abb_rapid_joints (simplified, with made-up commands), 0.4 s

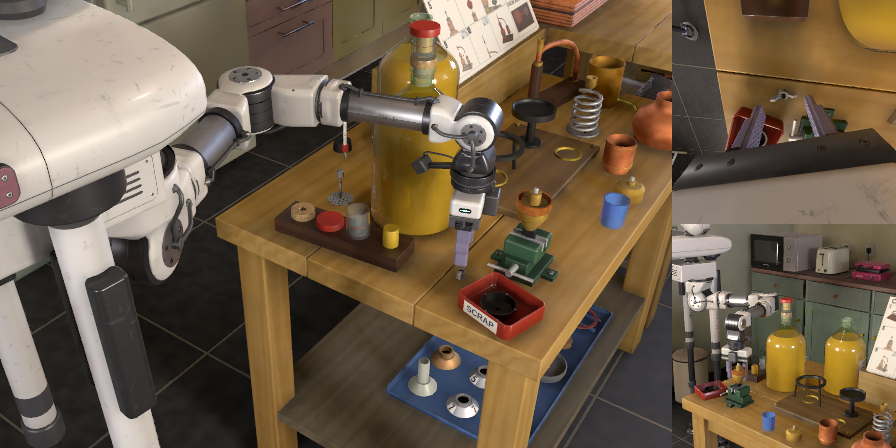R joints -32 93 90 98 -93 -91 -5, 739 -154 61, 0 1 -100, 88 47 0, 56. Torso joints 481. Base. Camera -134 -722 802, 59 58 -56, 70 -72 -1
MoveAbsJ [-31.8,93.4,89.6,98.3,-93.4,-90.6,-4.6], v10, fine, tool0;
g_MoveTo 56.2;
Set_torso [480.7];
Set_base [0.0,0.0,0.0];

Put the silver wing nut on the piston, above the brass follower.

MoveAbsJ [-31.7,92.3,90.6,98.3,-92.1,-89.9,-4.7], v40, fine, tool0;
Set_base [-0.1,0.0,0.0];
